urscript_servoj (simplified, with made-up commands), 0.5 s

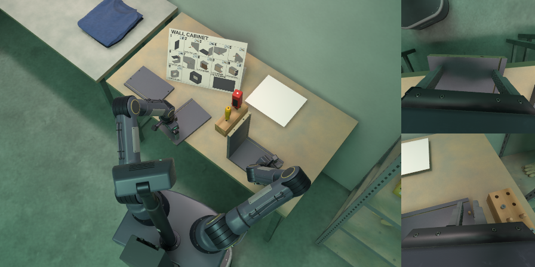R joints 26 56 19 117 32 -60 138, 532 -290 74, 68 -33 -66, -44 -90 0, 20. L joints 16 54 3 91 -39 37 -8, 502 285 28, 0 0 -100, 44 90 0, 104. Torso joints 571. Base. Camera -284 -341 1924, 39 22 -89, 42 -91 -4
right: servoj([0.4599, 0.9817, 0.3369, 2.0370, 0.5631, -1.0423, 2.4097])
right: rq_move(208)
left: servoj([0.2830, 0.9449, 0.0587, 1.5820, -0.6871, 0.6389, -0.1400])
left: rq_move(14)
set_torso([0.571])
set_base([0.000, 0.000, 0.0000])

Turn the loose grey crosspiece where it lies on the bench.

right: servoj([0.4609, 0.9807, 0.3368, 2.0394, 0.5617, -1.0441, 2.4112])
left: servoj([0.2842, 0.9456, 0.0602, 1.5818, -0.6871, 0.6364, -0.1438])
set_base([0.000, 0.000, -0.0001])
